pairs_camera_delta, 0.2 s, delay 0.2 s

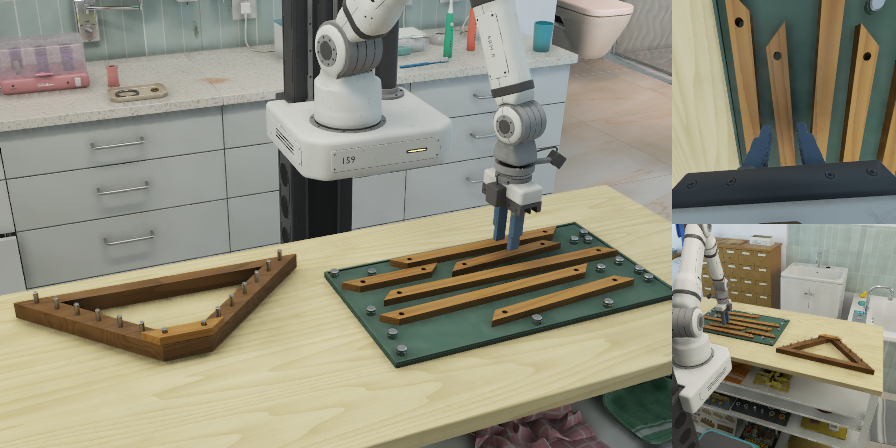R 310 26 1498, -1 89 45, 45 41 -80, 31. Base. Camera 746, 1 -89 -45

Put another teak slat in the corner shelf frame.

position x=+0 y=+7 z=+3 rotation rx=+0.0 ry=+0.1 rz=-0.2
